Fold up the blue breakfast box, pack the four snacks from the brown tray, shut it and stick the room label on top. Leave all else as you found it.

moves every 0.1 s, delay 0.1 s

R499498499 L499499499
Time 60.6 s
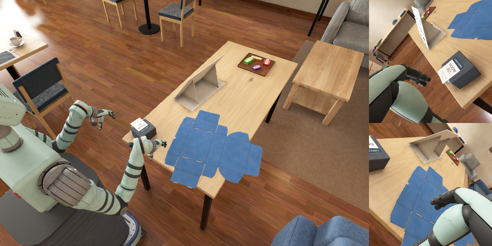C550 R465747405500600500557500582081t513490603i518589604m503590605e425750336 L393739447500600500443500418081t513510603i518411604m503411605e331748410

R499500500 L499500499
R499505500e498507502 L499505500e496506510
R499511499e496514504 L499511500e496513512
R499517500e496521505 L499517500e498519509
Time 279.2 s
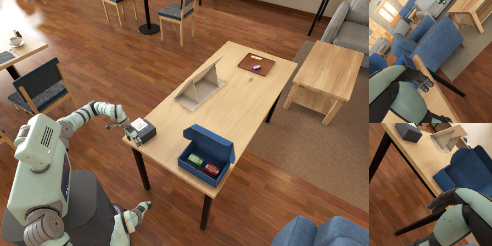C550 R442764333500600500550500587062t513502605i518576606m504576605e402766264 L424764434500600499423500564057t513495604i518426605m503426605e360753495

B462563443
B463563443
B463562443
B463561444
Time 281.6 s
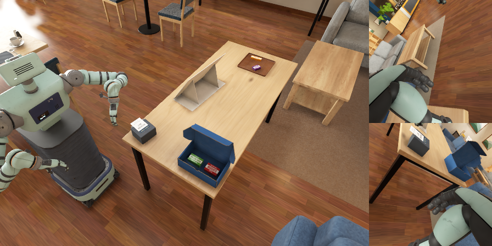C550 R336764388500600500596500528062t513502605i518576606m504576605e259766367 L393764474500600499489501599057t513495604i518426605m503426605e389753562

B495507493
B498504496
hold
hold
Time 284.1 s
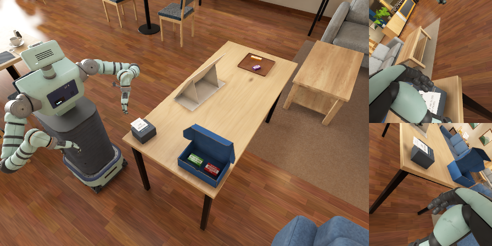C550 R347764420500600500597500523062t513502605i518576606m504576605e270766404 L408764502500600500494500600057t513495604i518426605m503426605e410753593

B494548493
B493551492
B492554492
B492556491
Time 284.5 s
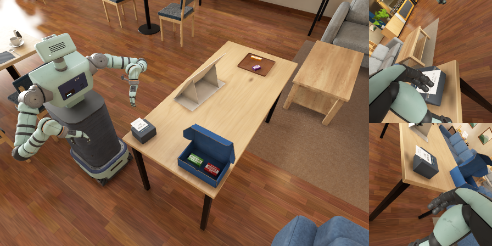C550 R355764438500600500598500520062t513502605i518576606m504576605e278766425 L418764518500600500497500600057t513495604i518426605m503426605e423753610

B492558491
B492560491
B492562490
B492564490
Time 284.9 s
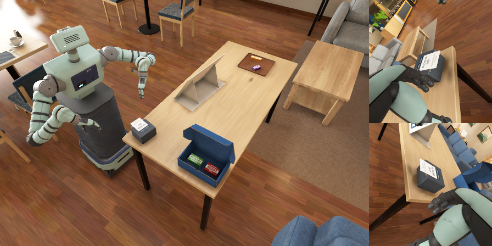C550 R365764459500600500598500518062t513502605i518576606m504576605e289766449 L431764538500600500500500600057t513495604i518426605m503426605e439753629

B491566490
B491568490
B491569490
B490570489
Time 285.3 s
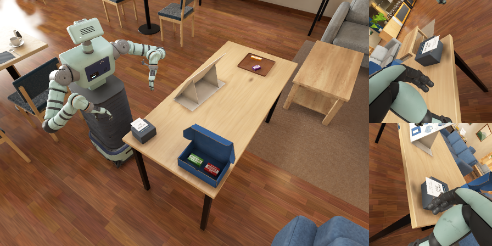C550 R380764486500600500599500514062t513502605i518576606m504576605e301766475 L449764563500600500503500600057t513495604i518426605m503426605e457753651

B490570489
B491571489
B491572489
B490573489
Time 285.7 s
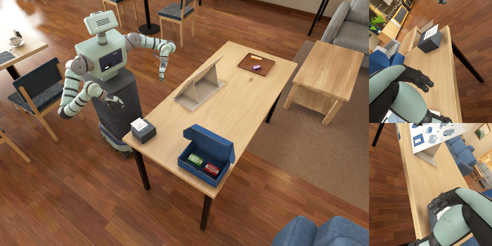C550 R394764511500600500599500511062t513502605i518576606m504576605e315766503 L465764585500600500507500600057t513495604i518426605m503426605e477753673

B490574489
B490574488
B490574488
B490574489
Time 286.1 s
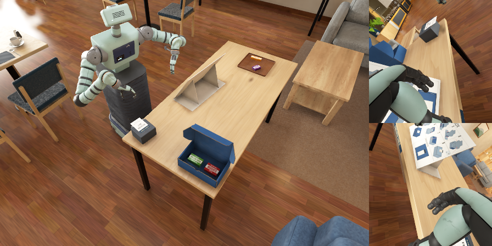C550 R408764534500600500600500507062t513502605i518576606m504576605e331766531 L482764605499600499510501600057t513495604i518426605m503426605e499753695

B490574489
B490573489
B490572489
B490571489
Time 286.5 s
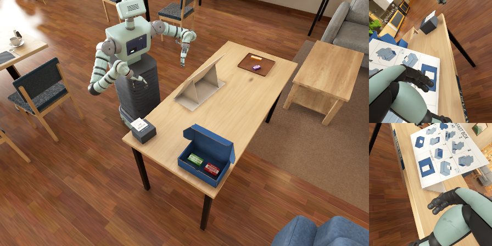C550 R425764558500600500600500504062t513502605i518576606m504576605e348766559 L501764627499600500513501599057t513495604i518426605m503426605e521753717

B491571489
B491570489
B491568489
B491567490
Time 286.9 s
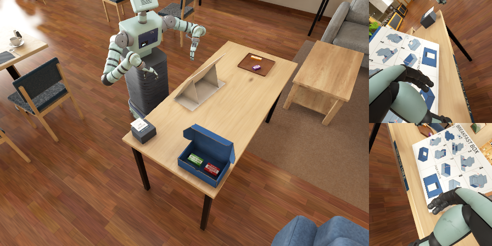C550 R442764581500600500600500500062t513502605i518576606m504576605e364766584 L520764648499600500517501599057t513495604i518426605m503426605e543753736

B491566490
B491564490
B491563491
B492561491
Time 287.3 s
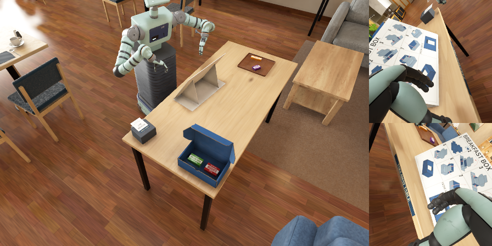C550 R458764603500600500600500497062t513502605i518576606m504576605e380766607 L538764666499600500520501598057t513495604i518426605m503426605e563753754

B492558491
B492556491
B493554492
B493551492
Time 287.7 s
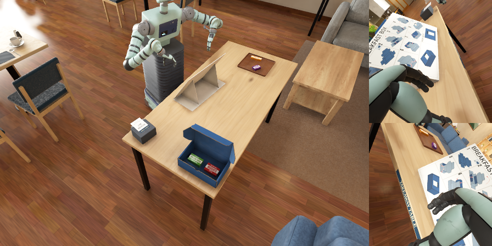C550 R473764621500600500600500495062t513502605i518576606m504576605e395766627 L555764682499600500522501597057t513495604i518426605m503426605e582753769

B493549492
B494547493
B494544494
B494540494
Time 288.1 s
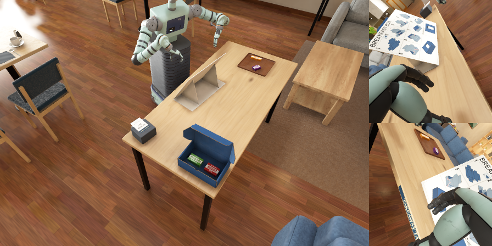C550 R487764637500600500600500492062t513502605i518576606m504576605e408766643 L571764697499600500525501597057t513495604i518426605m503426605e598753781

B495538494
B495535494
B495532495
B496528496
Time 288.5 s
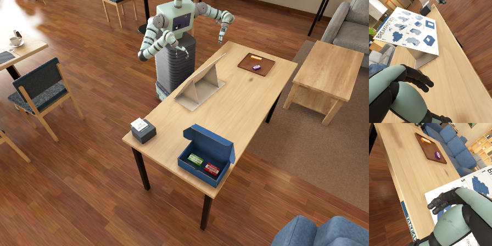C550 R497764648500600500600500490062t513502605i518576606m504576605e417766655 L581764706499600500527501596057t513495604i518426605m503426605e610753790

B497525496
B497522496
B497519497
B498515498
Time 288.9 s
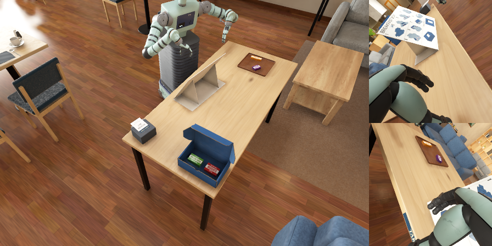C550 R503764654500600500599500489062t513502605i518576606m504576605e424766663 L588764712499600500528501596057t513495604i518426605m503426605e618753795

B499512498
B499509499
B499505499
hold
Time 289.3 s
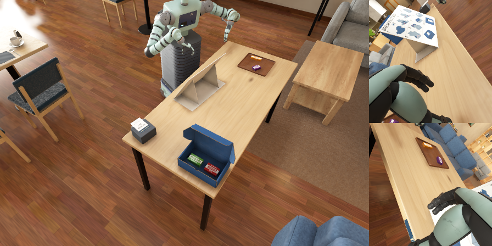C550 R506764657500600500599500489062t513502605i518576606m504576605e426766666 L591764714499600500528501596057t513495604i518426605m503426605e621753797

hold
hold
hold
hold
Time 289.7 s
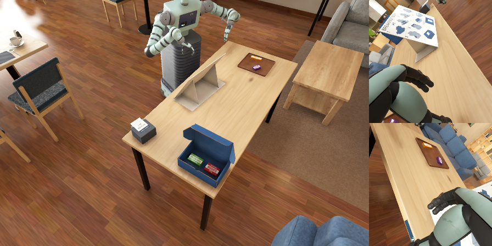C550 R505764657500600500599500489062t513502605i518576606m504576605e426766666 L591764714499600500528500596057t513495604i518426605m503426605e621753797

L503499500t500499500m500501500
L521502495499502497500t500498500
L541506489498504494500t500492500i500504500m500502500
L550508487497504493500t500498500i500501500m500501500e495512494
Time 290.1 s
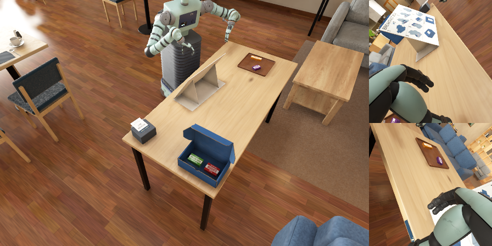C550 R505764657500600500599500489062t513502605i518576606m504576605e426766666 L597765712502600499530501595055t513494604i518426605m503426605e620754797

L551508487497504492500t500493500i500504500m500503500e495513490
L551507487497504491500t500502500i500501500m500501500
L550507487497504491500
L551507487497504492500i500499500
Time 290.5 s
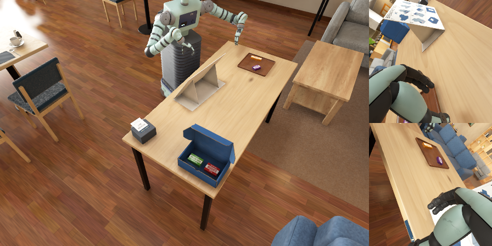C550 R505764657500600500599500489062t513502605i518576606m504576605e426766666 L623769704514599493538501593050t513491604i518429605m503428606e619758792

L551507487497504492500
L551507487497504491500e497504475
L551507487497504491500
L550507487496504491500
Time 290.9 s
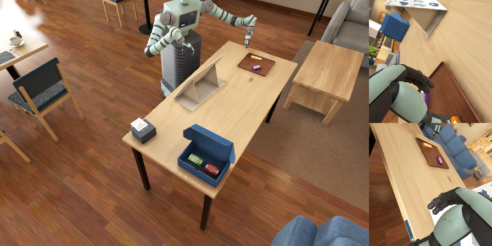C550 R505764657500600500599500489062t513502605i518576606m504576605e426766666 L644773698522597488543501590052t513492604i518429605m503428605e618759782

L547506488497503491500
L528503493
L508499498499500497500
hold
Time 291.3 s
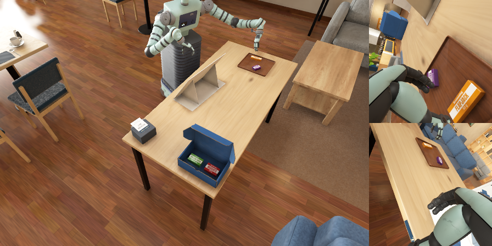C550 R505764657500600500599500489062t513502605i518576606m504576605e426766666 L660776694530594484547500588052t513493604i518429605m503428605e618756775

hold
L500511495500501499500
L501524490
L502526490500501500500
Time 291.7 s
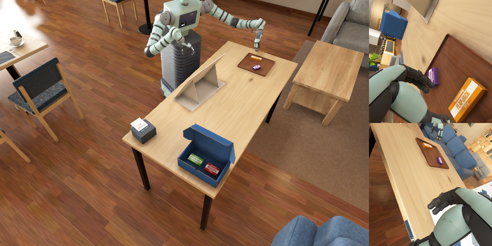C550 R505764657500600500599500489062t513502605i518576606m504576605e426766666 L660781691530594484548500588052t513493604i518429605m503428605e617758772

L501525493
L499524497
L499523500t500497500i500502500m500503500
L499518501t500495500i500504500m500505500
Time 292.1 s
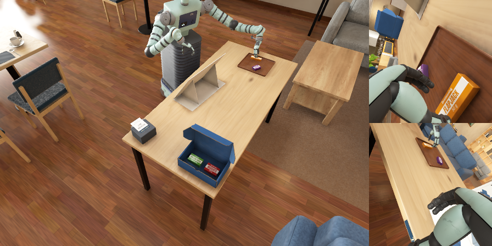C550 R505764657500600500599500489062t513502605i518576606m504576605e426766666 L661793689530594483548500588051t513492604i518429605m503429606e614761770

L499512501t500495500i500504500m500505500
L499506501t500495500i500505500m500505500
Lt500496500i500505500m500505500
Lt500496500i500505500m500505500
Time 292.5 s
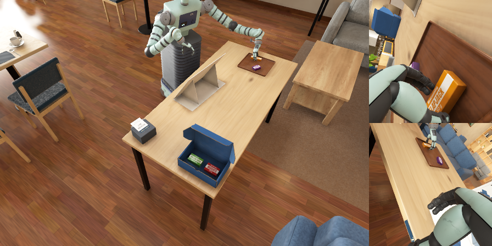C550 R505764657500600500599500489062t513502605i518576606m504576605e426766666 L661797689530594483548500588039t513487604i518435606m504435606e613762769

Lt500496500i500505500m500506500
L499499501t500496500i500506500m500506500
Lt500501500i500506500m500501500
Lt500497499i500502499m500502499
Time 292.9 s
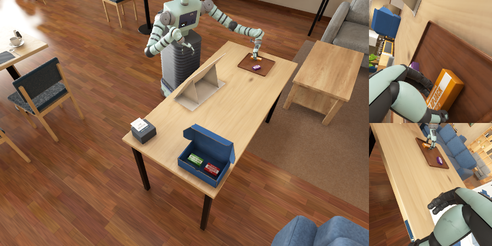C550 R505764657500600500599500489062t513502605i518576606m504576605e426766666 L661797689530594483548500588033t513485605i517439606m503439606e613762769

Lt501490498i500505498m500503498
Lt501482497i500508498m500505499
Lt501482496i500509498m500505498
L499496501i500510498m500506498
L499483501
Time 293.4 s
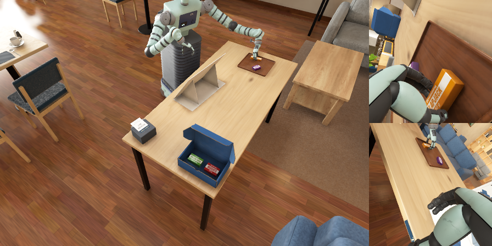C550 R505764657500600500599500489062t513502605i518576606m504576605e426766666 L661797689530594483548500588031t513483604i518440605m503440605e613762770

L497469501t501484497
L484466506501499501500
L470468512501498503500
L463468515501497505500
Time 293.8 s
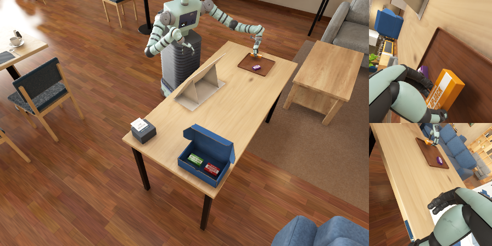C550 R505764657500600500599500489062t513502605i518576606m504576605e426766666 L654784692529595485547500588031t513484604i518440605m503440605e616761776

L460470515502497506500
L457477516503497506500
L454484517503496507500e501501520
L453487518503496508500e500501518
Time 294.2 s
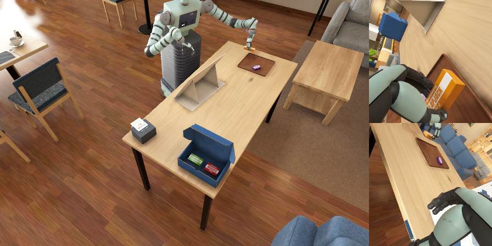C550 R505764657500600500599500489062t513502605i518576606m504576605e426766666 L638774698523597489542500591031t513484604i518440605m503440605e617761786

L453488518503496508500
L453489518503496508500
L452488518503496508500
L452487518502496508500
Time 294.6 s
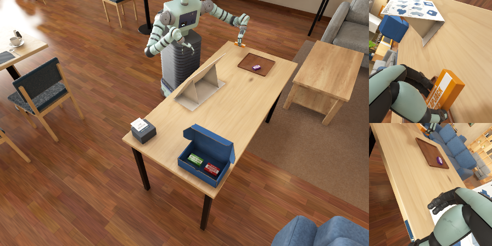C550 R505764657500600500599500489062t513502605i518576606m504576605e426766666 L617770706514599494536500593031t513484604i518440605m503440605e619758795

L452488518502496508500e503492509
L452488518503496508500e504491506
L456489516503497508500e504489504
L473492510502498506500e503493501
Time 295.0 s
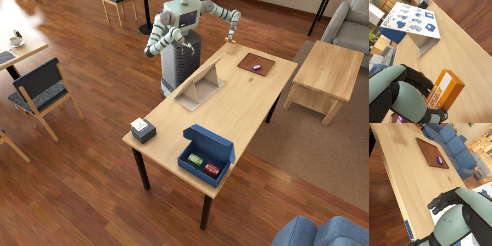C550 R505764657500600500599500489062t513502605i518576606m504576605e426766666 L593765715503600499529500596031t513484604i518440605m503440605e620754799

L491496504
hold
hold
hold
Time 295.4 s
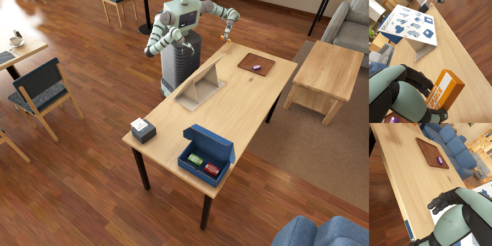C550 R505764657500600500599500489062t513502605i518576606m504576605e426766666 L591764716500600500528500596031t513484604i518440605m503440605e621753799

hold
B500500502
B501500510
B501500520
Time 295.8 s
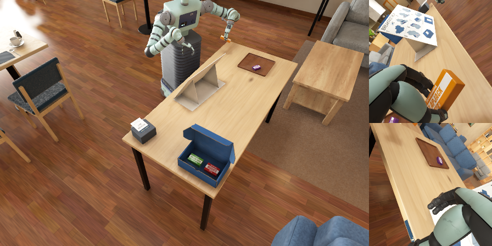C550 R506764657500600500599500489062t513502605i518576606m504576605e428766665 L592764716500600500528500596031t513484604i518440605m503440605e620753801

L500499501 B502499530
B503499540
B503499550
B503499557
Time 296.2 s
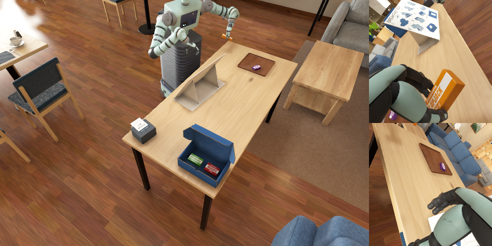C550 R519764658500600500600500500062t513502605i518576606m504576605e442766657 L598764726500600500517500598031t513484604i518440605m503440605e617753815

B504499564
B504498569
Lt502483496i499510498m500506499 B504498573
B505499576
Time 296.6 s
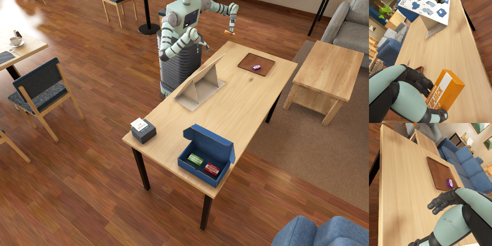C550 R546764667500600500597500523062t513502605i518576606m504576605e468766648 L607764751500600500494500600031t513484604i518440605m503440605e606753839

B505499577
B505498577
B505498575
B504499572
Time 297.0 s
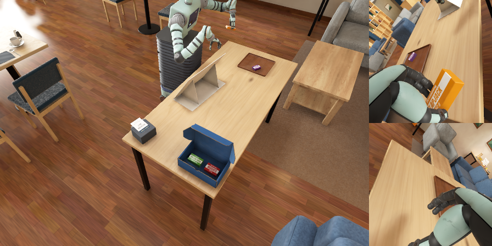C550 R571764681500600500589500545062t513502605i518576606m504576605e500766645 L610764777500600500471500596031t513483604i517440605m503440606e589753863

B504499568
B504498562
B503498554
B503499545
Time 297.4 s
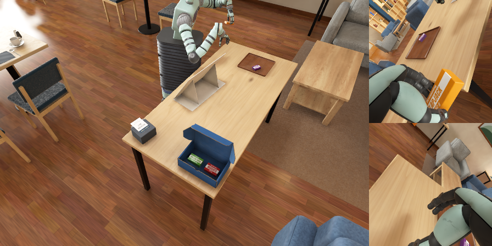C550 R587764695500600500580500560062t513502605i518576606m504576605e525766648 L609764797500600500455500589031t513483604i517440605m503440606e570753879

B503500536
B502500526
B501499516
hold
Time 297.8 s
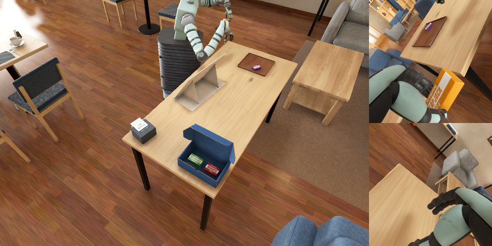C550 R595764705500600500573500568062t513502605i518576606m504576605e537766650 L606764808500600500446500584031t513483604i517440605m503440606e562753885

hold
hold
hold
Lt500484496m501506498
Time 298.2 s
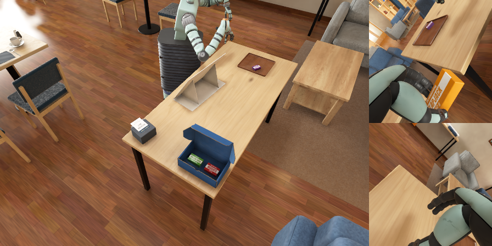C550 R595764705500600500573500568062t513502605i518576606m504576605e537766650 L606764808500600500445500584031t513483604i517440605m503440606e562753885

hold
hold
R514502484499502499500t500496500i500505500m500505500
R530505469498504498500t500492500i500508500m500509500
